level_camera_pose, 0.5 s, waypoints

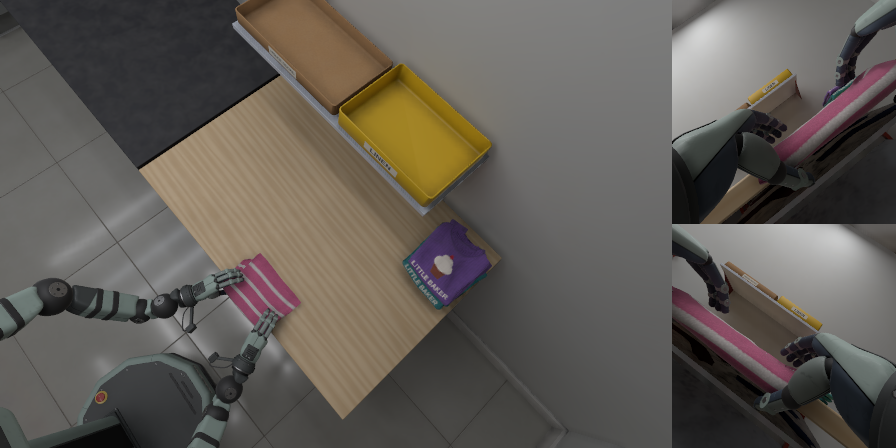R -143 1147 95, 32 54 78, 38 -83 42, 66, tips 12 0 105, 18 78 105, 3 79 105, -10 79 102. L -235 1150 196, 80 55 25, -46 82 -33, 66, tips 13 0 105, 18 -79 105, 3 -79 105, -11 -78 102. Base. Camera 1963, 5 95 32, 100 -6 0
R464787274532554578538417542066t500500500i500500500m500500500r500500500 L441787299580555525454582467066t500500500i500500500m500500500r500500500 B500500500

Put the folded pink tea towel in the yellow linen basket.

R463786272531554578538417542047t500509499i500490500m500490500r500490500 L440786298579555526454582466048t500493499i500512500m500510500r500510500
